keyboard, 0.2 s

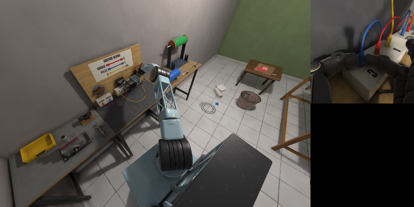R -296 779 911, -59 67 -44, -45 -73 -52, 9, tips 0 -19 158, 30 95 176, 0 13 161, -30 94 176. Base. Camera 830, 0 75 66, 100 0 0

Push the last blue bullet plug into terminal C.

> d1 z21 thumb 0 -6 0 index 0 15 -8 middle 0 9 -1 ring 0 18 -10
